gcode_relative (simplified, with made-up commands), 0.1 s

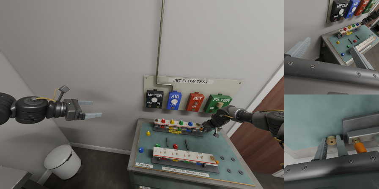R 552 -599 31, 24 -6 -97, 23 97 0, 25. L 535 180 387, 48 -73 -49, -83 -56 1, 110. Base. Camera 139 -13 713, 83 -11 -55, -14 -99 0

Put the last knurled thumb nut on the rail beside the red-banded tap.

T1 G91 G1 X0.4 Y-0.2 Z18.7 A0.0 B0.0 C0.0 S16.5
